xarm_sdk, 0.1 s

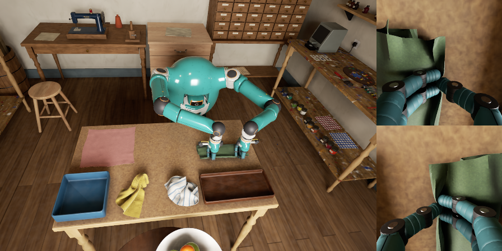R 539 31 21, -7 0 -100, -100 1 7, 0, tips 0 -5 143, 12 7 145, -12 7 145. L 546 194 22, -6 -1 -100, 100 0 -6, 0, tips 0 5 142, 12 -6 145, -12 -6 145. Base. Camera 1290 -266 1000, -71 14 -69, 13 99 7
right.set_servo_cartesian([539.1, 31.0, 20.8, 176.2, -0.1, -90.6])
right.set_gripper_position(0)
right.move_thumb(0.0, -5.0, 142.7)
right.move_index(11.5, 6.7, 145.2)
right.move_middle(-11.5, 6.7, 145.0)
left.set_servo_cartesian([546.2, 193.7, 22.2, -176.8, 0.8, 90.2])
left.set_gripper_position(0)
left.move_thumb(0.0, 5.2, 142.5)
left.move_index(11.5, -6.5, 144.8)
left.move_middle(-11.5, -6.5, 145.2)
base.move(0.0, 0.0, 0.0)

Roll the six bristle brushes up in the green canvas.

right.set_servo_cartesian([543.5, 31.0, 20.8, 178.2, -0.1, -90.6])
right.set_gripper_position(82)
right.move_thumb(0.0, -16.0, 145.7)
right.move_index(11.5, 14.7, 147.2)
right.move_middle(-11.5, 14.7, 147.0)
left.set_servo_cartesian([549.6, 193.7, 22.2, -178.8, 0.8, 90.1])
left.set_gripper_position(82)
left.move_thumb(0.0, 16.2, 145.4)
left.move_index(11.5, -14.5, 146.8)
left.move_middle(-11.5, -14.5, 146.2)
